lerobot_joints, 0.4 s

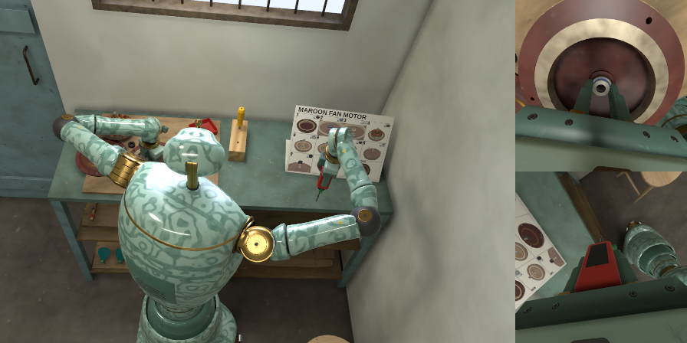R joints 132 54 -110 101 -108 115 -100, 479 -298 297, 1 0 -100, -96 -28 -1, 42. L joints 48 85 -60 131 100 -91 58, 333 369 59, 0 0 -100, -26 -97 0, 27. Torso joints 294. Base. Camera -551 -440 1547, 58 23 -79, 49 -86 11
{"right_j1.pos": 131.9, "right_j2.pos": 54.4, "right_j3.pos": -109.6, "right_j4.pos": 101.3, "right_j5.pos": -108.4, "right_j6.pos": 114.7, "right_j7.pos": -100.0, "right_grip.pos": 38, "left_j1.pos": 48.1, "left_j2.pos": 85.3, "left_j3.pos": -60.3, "left_j4.pos": 130.6, "left_j5.pos": 100.2, "left_j6.pos": -91.2, "left_j7.pos": 58.3, "left_grip.pos": 24, "t1.pos": 294.4, "forward.pos": 0.0, "left.pos": 0.0, "turn_left.pos": 0.0}

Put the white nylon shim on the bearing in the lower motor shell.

{"right_j1.pos": 132.0, "right_j2.pos": 54.3, "right_j3.pos": -109.6, "right_j4.pos": 101.3, "right_j5.pos": -108.4, "right_j6.pos": 114.8, "right_j7.pos": -100.1, "right_grip.pos": 29, "left_j1.pos": 47.9, "left_j2.pos": 85.2, "left_j3.pos": -60.4, "left_j4.pos": 130.6, "left_j5.pos": 99.7, "left_j6.pos": -90.9, "left_j7.pos": 58.4, "left_grip.pos": 38, "t1.pos": 294.5, "forward.pos": 0.0, "left.pos": 0.0, "turn_left.pos": 0.0}
